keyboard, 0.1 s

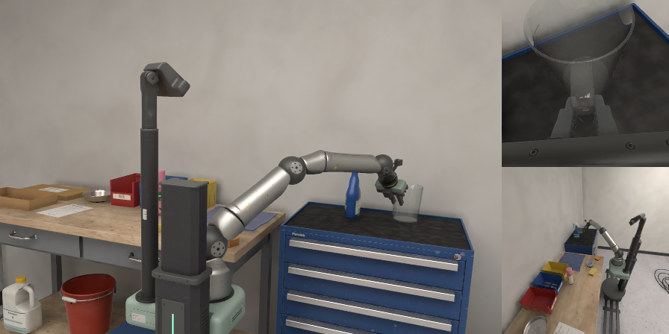R 601 382 1702, 47 73 49, 72 0 -69, 21. Base. Camera 1446, 0 15 99, 100 -3 0

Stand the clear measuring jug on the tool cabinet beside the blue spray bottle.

> f4 s1 x21
